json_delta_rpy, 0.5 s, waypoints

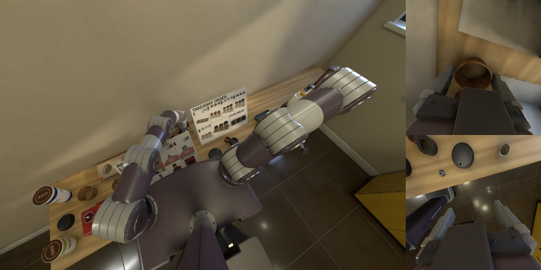R 96 -545 228, 0 0 -100, 0 -100 0, 94. L 489 -90 37, 1 0 -100, -98 -17 -1, 89. Base. Camera 0 -29 933, 42 -18 -89, -40 -91 0

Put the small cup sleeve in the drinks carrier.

{"right": {"position": {"x": -0.5, "y": 0.2, "z": 0.3}, "rotation": {"roll": -0.1, "pitch": -0.1, "yaw": 0.0}}, "left": {"position": {"x": 0.1, "y": 0.0, "z": 0.2}, "rotation": {"roll": -0.3, "pitch": 0.4, "yaw": 0.2}, "grip": 0.76}, "base": {"forward": 0.0, "left": 0.4, "turn_left": 0.0}}
